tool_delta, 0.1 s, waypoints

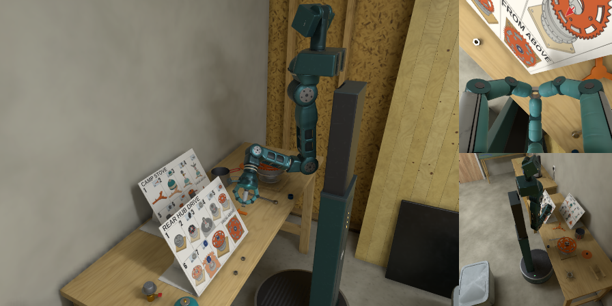R 45 847 1267, -18 98 -9, 13 12 98, 13, tips 0 -15 135, 12 7 135, -13 7 135. Base. Camera 996, -1 42 91, 100 2 0

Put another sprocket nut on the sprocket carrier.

R550543456502517521487t500503498i495496497m505496497 B500500500
